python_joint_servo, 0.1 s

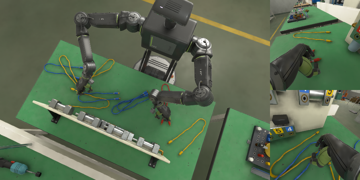R joints 89 73 -103 108 -135 52 -74, 540 -365 911, 29 33 -90, 74 -68 -1, 14, tips 17 27 106, 17 68 107, 6 43 74, -10 41 66, -21 39 59. L joints 105 19 -131 107 -111 91 14, 498 188 885, 49 3 -87, 6 -100 0, 14, tips 17 -26 107, 17 -68 108, 6 -43 74, -10 -41 66, -21 -39 60. Torso joints 400. Base. Camera 649 54 2110, -22 -9 -97, -40 92 0
right.servo_j([1.550, 1.267, -1.795, 1.880, -2.362, 0.911, -1.295])
right.gripper.move(0.014)
right.move_thumb(0.017, 0.027, 0.106)
right.move_index(0.017, 0.068, 0.107)
right.move_middle(0.006, 0.043, 0.074)
right.move_ring(-0.010, 0.041, 0.066)
right.move_little(-0.021, 0.039, 0.059)
left.servo_j([1.838, 0.324, -2.278, 1.869, -1.941, 1.591, 0.244])
left.gripper.move(0.014)
left.move_thumb(0.017, -0.026, 0.107)
left.move_index(0.017, -0.068, 0.108)
left.move_middle(0.006, -0.043, 0.074)
left.move_ring(-0.010, -0.041, 0.066)
left.move_little(-0.021, -0.039, 0.060)
torso.move(0.400)
base.move(0.000, 0.000, 0.000)

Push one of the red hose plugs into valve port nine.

right.servo_j([1.550, 1.266, -1.795, 1.880, -2.362, 0.911, -1.295])
right.move_index(0.017, 0.069, 0.107)
left.servo_j([1.829, 0.336, -2.280, 1.850, -1.924, 1.575, 0.198])
left.gripper.move(0.015)
left.move_thumb(0.017, -0.025, 0.107)
left.move_index(0.017, -0.068, 0.107)
left.move_ring(-0.010, -0.041, 0.065)
